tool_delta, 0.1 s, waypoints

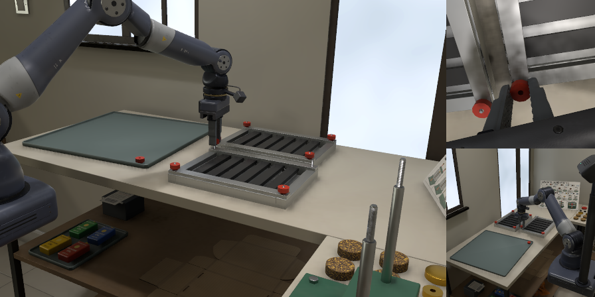R -18 387 1269, 0 100 0, -35 0 -94, 23. Base. Camera 445, 0 31 95, 100 -1 0

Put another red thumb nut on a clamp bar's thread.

R501500506500500514477 B501499500
